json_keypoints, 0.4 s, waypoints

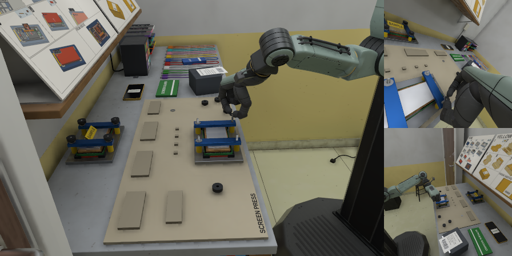R 475 -123 75, 1 -2 -100, 18 -98 2, 3, tips 22 39 129, 24 69 130, 8 53 79, -14 51 70. Base. Camera 853 602 504, -28 -82 -50, -94 34 -3
{"arm": {"points": [474.2, -120.9, 195.1, 473.1, -111.7, 74.9, 477.3, -134.3, 75.4], "thumb": [22.4, 39.0, 128.9], "index": [24.3, 69.1, 130.4], "middle": [8.4, 53.2, 79.0], "ring": [-13.9, 50.6, 70.0]}, "base": [0.0, 0.0, 0.000]}

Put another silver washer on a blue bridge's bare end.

{"arm": {"points": [476.3, -119.9, 191.4, 474.4, -112.1, 71.3, 478.1, -131.7, 71.6], "thumb": [22.5, 41.5, 127.6], "index": [24.6, 66.5, 129.0], "middle": [8.4, 52.7, 81.5], "ring": [-13.9, 49.7, 71.5]}, "base": [0.0, 0.0, 0.001]}
